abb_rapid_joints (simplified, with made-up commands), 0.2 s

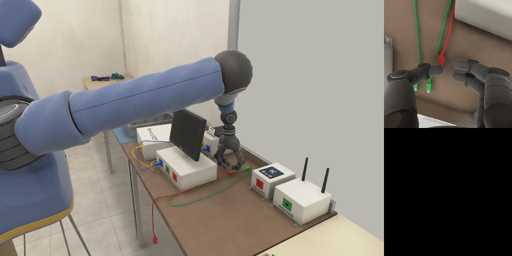R joints 106 20 -123 87 -66 12 51, 866 -115 26, 4 -7 -100, -25 96 -7, 20, tips 0 -22 159, 15 21 160, -15 20 160. Torso joints 636. Base. Camera 159 -929 658, 48 80 -37, 86 -52 0
MoveAbsJ [106.3,19.9,-122.5,87.2,-66.4,12.4,51.4], v10, fine, tool0;
g_MoveTo 20.0;
Set_thumb [0.0,-22.1,158.8];
Set_index [15.2,20.6,159.8];
Set_middle [-15.2,20.4,160.0];
Set_torso [635.7];
Set_base [0.0,0.0,0.0];

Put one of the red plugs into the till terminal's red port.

MoveAbsJ [106.5,17.4,-124.3,86.6,-70.8,12.2,54.1], v100, fine, tool0;
g_MoveTo 21.1;
Set_thumb [0.0,-22.6,158.7];
Set_index [15.2,21.3,159.8];
Set_middle [-15.2,21.1,160.0];
